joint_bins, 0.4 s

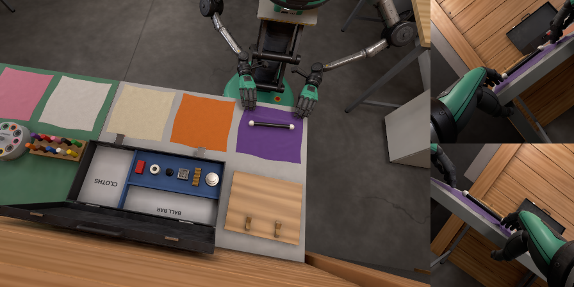R joints -3 35 -32 115 -59 -25 83, 490 -110 790, 69 18 -70, 68 17 72, 70, tips 15 5 125, 21 89 126, 4 89 125, -12 90 122, -28 91 108. L joints 48 54 -92 114 -54 -56 114, 494 104 791, 70 -18 -69, -67 18 -72, 69, tips 14 -5 125, 21 -89 126, 4 -89 125, -12 -90 121, -28 -91 108. Torso joints 233. Base. Camera 1038 -200 1687, -35 -4 -94, -16 99 1

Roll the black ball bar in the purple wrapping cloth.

128 127 128 126 126 129 129 186 128 128 128 128 128 128 128 128 128 128 128 128 128 128 128 127 127 128 126 126 128 129 185 128 128 128 128 128 128 128 128 128 128 128 128 128 128 128 128 128 128 128
